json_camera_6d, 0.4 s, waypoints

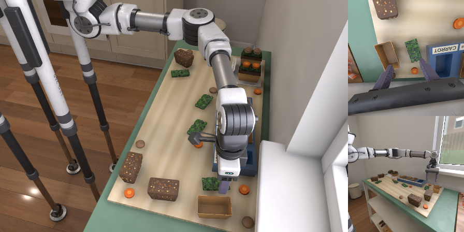R 129 164 737, 0 70 71, 8 -71 70, 66. Base. Camera 1545, 0 -70 -71
{"arm": {"position": [0.129, 0.164, 0.737], "rotation": [-0.997, -0.060, 0.054, 0.081, -0.710, 0.699], "gripper": 0.066}, "base": [0.000, 0.000, 0.000]}

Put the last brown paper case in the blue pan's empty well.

{"arm": {"position": [0.105, 0.222, 0.719], "rotation": [-0.998, -0.039, 0.043, 0.058, -0.707, 0.705], "gripper": 0.066}, "base": [0.000, 0.000, 0.000]}
